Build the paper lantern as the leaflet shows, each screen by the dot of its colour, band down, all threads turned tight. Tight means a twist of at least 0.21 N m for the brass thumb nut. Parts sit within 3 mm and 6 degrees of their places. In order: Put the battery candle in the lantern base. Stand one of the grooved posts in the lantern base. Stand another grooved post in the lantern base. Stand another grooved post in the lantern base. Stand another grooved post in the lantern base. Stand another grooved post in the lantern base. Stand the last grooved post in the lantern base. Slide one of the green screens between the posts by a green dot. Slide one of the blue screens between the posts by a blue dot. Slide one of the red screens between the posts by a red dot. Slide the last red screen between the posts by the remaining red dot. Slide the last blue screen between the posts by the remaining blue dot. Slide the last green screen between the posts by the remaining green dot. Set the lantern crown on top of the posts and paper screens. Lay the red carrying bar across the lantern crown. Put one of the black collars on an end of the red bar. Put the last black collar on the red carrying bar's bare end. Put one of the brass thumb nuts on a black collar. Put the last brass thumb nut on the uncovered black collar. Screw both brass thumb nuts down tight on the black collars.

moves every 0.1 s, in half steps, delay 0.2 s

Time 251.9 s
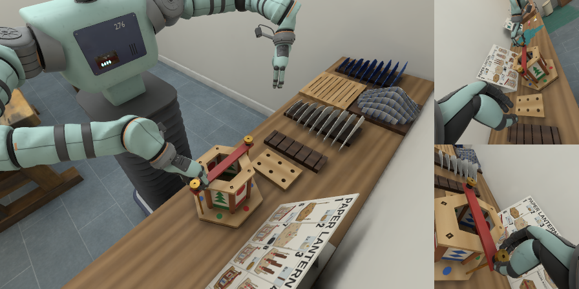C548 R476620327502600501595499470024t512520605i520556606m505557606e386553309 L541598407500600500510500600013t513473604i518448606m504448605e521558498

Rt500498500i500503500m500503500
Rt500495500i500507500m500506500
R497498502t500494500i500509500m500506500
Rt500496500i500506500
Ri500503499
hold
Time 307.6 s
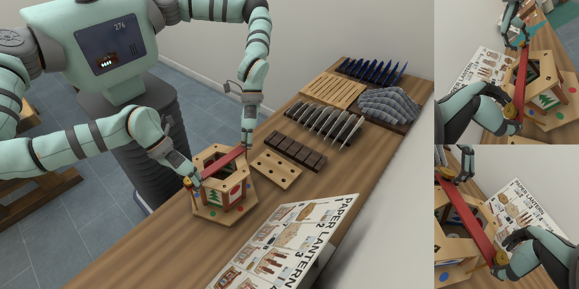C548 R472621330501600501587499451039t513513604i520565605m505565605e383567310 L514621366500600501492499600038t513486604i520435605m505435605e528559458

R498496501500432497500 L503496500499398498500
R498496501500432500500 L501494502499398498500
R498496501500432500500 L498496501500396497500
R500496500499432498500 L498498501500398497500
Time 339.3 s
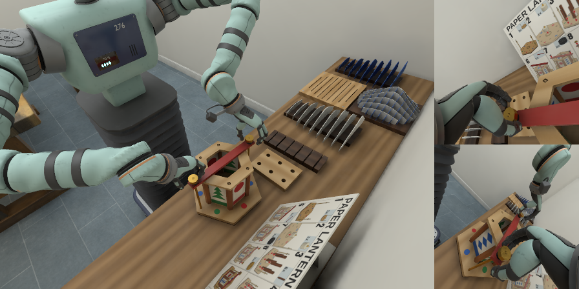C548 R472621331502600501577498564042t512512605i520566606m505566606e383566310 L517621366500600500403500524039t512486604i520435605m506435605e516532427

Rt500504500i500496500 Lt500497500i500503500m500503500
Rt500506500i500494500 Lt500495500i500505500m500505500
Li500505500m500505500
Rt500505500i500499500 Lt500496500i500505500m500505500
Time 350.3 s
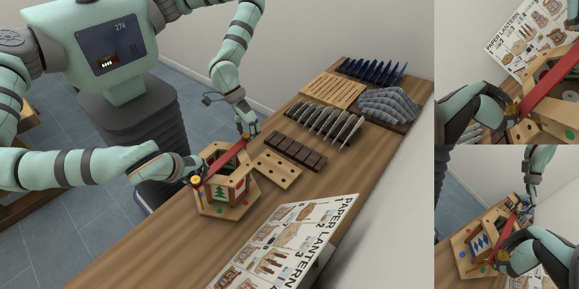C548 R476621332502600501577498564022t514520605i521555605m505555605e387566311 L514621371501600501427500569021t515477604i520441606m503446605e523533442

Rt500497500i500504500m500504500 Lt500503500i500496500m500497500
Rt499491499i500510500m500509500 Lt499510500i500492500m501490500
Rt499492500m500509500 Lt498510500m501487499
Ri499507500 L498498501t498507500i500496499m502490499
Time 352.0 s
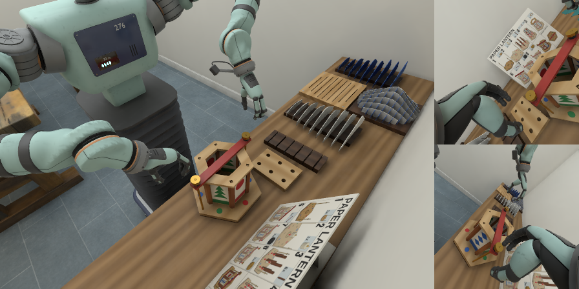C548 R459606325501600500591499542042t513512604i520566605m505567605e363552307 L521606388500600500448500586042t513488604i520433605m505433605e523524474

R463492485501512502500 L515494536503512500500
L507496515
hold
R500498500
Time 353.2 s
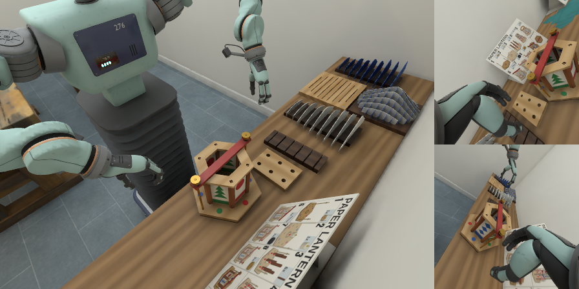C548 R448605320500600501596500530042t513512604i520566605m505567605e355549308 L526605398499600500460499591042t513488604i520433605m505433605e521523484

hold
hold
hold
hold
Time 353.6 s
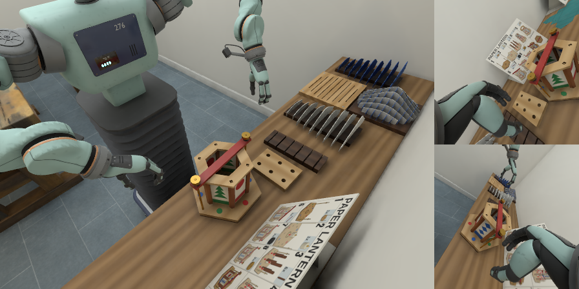C548 R448605320500600501596500530042t513512604i520566605m505567605e355549308 L526605398499600500460499591042t513488604i520433605m505433605e521523484

hold
hold
hold
hold
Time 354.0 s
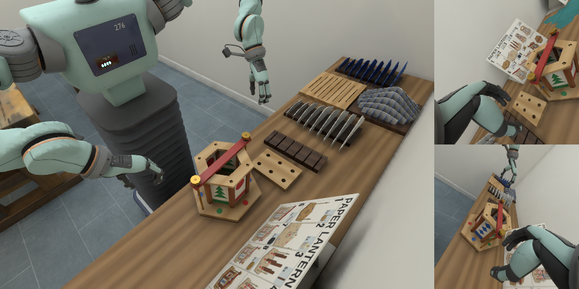C548 R448605320500600501596500530042t513512604i520566605m505567605e355549308 L526605398499600500460499591042t513488604i520433605m505433605e521523484

done
